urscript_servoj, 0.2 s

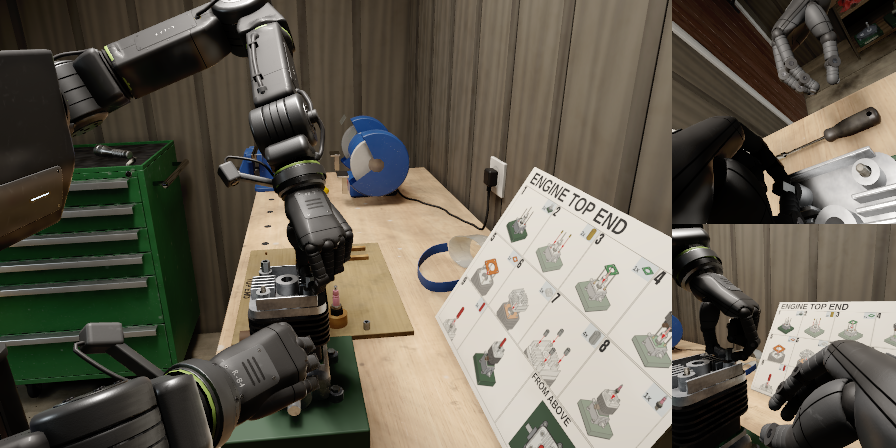R joints 35 55 -47 106 119 -35 -15, 482 -99 175, -18 76 -62, 79 49 36, 11, tips 13 27 105, 18 51 105, 3 51 105, -10 52 102, -23 53 92. L joints 117 29 -128 110 85 -27 32, 496 24 186, -1 2 -100, -60 80 2, 0, tips 15 -28 90, 16 -46 92, 5 -37 55, -8 -34 50, -17 -34 45. Torso joints 811. Base. Camera 625 -479 462, -18 92 -35, 98 18 -4
servoj([0.6177, 0.9592, -0.8217, 1.8559, 2.0691, -0.6140, -0.2615]) # right
rq_move(221) # right
set_thumb([0.013, 0.027, 0.105]) # right
set_index([0.018, 0.051, 0.105]) # right
set_middle([0.003, 0.051, 0.105]) # right
set_ring([-0.010, 0.052, 0.102]) # right
set_little([-0.023, 0.053, 0.092]) # right
servoj([2.0381, 0.5030, -2.2333, 1.9224, 1.4810, -0.4775, 0.5522]) # left
rq_move(254) # left
set_thumb([0.015, -0.028, 0.090]) # left
set_index([0.016, -0.046, 0.092]) # left
set_middle([0.005, -0.037, 0.055]) # left
set_ring([-0.008, -0.034, 0.050]) # left
set_little([-0.017, -0.034, 0.045]) # left
set_torso([0.811])
set_base([0.000, 0.000, 0.0000])

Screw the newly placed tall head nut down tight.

servoj([0.6192, 0.9590, -0.8220, 1.8557, 2.0688, -0.6147, -0.2604]) # right
set_index([0.018, 0.051, 0.106]) # right
set_ring([-0.010, 0.051, 0.102]) # right
set_little([-0.023, 0.054, 0.092]) # right
servoj([1.8163, 0.5849, -1.9750, 1.7565, 1.9849, -0.6659, -0.4183]) # left
rq_move(255) # left
set_thumb([0.016, -0.035, 0.087]) # left
set_index([0.017, -0.038, 0.087]) # left
set_middle([0.005, -0.037, 0.053]) # left
set_ring([-0.008, -0.034, 0.048]) # left
set_little([-0.017, -0.034, 0.044]) # left
